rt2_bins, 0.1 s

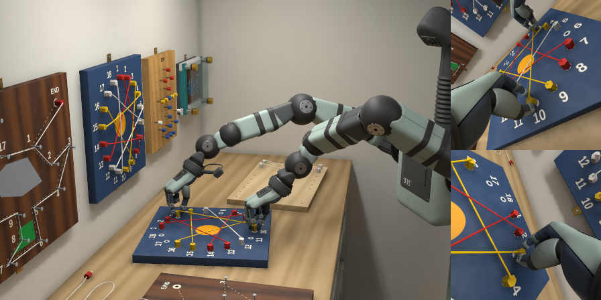R 725 -225 860, 2 2 -100, 98 18 2, 2, tips 10 29 105, 13 49 106, 5 38 52, -8 36 47. L 541 -78 859, 6 -5 -100, -99 9 -6, 0, tips 10 -32 104, 15 -51 105, 6 -37 53, -8 -36 46. Base. Camera 947 1332 1482, -22 -94 -27, -97 23 -1

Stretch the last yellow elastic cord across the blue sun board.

0 128 128 128 128 128 128 253 127 123 129 127 132 130 128 128 128 128 128 128 128 128 128 128 128 128 255 128 136 130 127 121 130 128 128 130 128 129 130 128 128 128
